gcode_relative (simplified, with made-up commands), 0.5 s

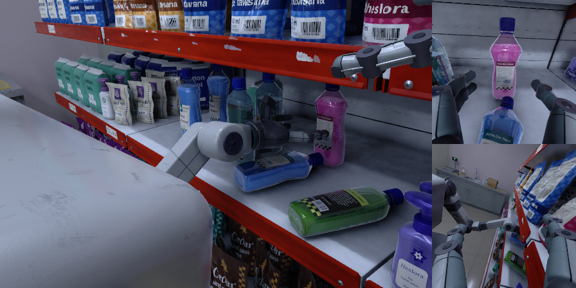R 404 -121 391, 8 98 -16, 93 -1 37, 126, tips 0 -75 146, 12 74 147, -12 74 147. L 758 198 117, 98 -16 -13, -16 -99 -1, 95, tips 0 56 146, 12 -56 147, -12 -56 147. Camera 58 -257 422, 63 68 -38, 72 -69 -6

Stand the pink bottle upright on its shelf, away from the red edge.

T1 G91 G1 X0.0 Y0.3 Z0.0
T2 G91 G1 X-26.8 Y3.8 Z1.9 A0.0 B0.0 C0.0 S95.5
